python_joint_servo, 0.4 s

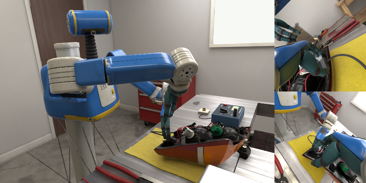R joints 90 73 -80 86 -43 86 121, 520 -230 220, -22 -11 -97, -8 99 -10, 58, tips 15 10 124, 21 84 125, 4 84 125. L joints 47 22 -42 105 62 -62 -16, 494 -134 88, 13 -28 -95, -13 95 -29, 60, tips 15 -9 124, 21 -84 125, 4 -83 125. Torso joints 531. Base. Camera 672 -841 489, -38 88 -27, 92 38 -6
right.servo_j([1.565, 1.268, -1.398, 1.504, -0.747, 1.503, 2.118])
right.gripper.move(0.058)
right.move_thumb(0.015, 0.010, 0.124)
right.move_index(0.021, 0.084, 0.125)
right.move_middle(0.004, 0.084, 0.125)
left.servo_j([0.814, 0.378, -0.740, 1.831, 1.079, -1.082, -0.274])
left.gripper.move(0.060)
left.move_thumb(0.015, -0.009, 0.124)
left.move_index(0.021, -0.084, 0.125)
left.move_middle(0.004, -0.083, 0.125)
torso.move(0.531)
base.move(0.000, 0.000, 0.000)

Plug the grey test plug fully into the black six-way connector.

right.gripper.move(0.059)
left.servo_j([0.829, 0.390, -0.722, 1.860, 1.091, -1.108, -0.249])
left.gripper.move(0.059)
left.move_thumb(0.016, -0.009, 0.125)
left.move_index(0.021, -0.084, 0.126)
left.move_middle(0.004, -0.084, 0.125)
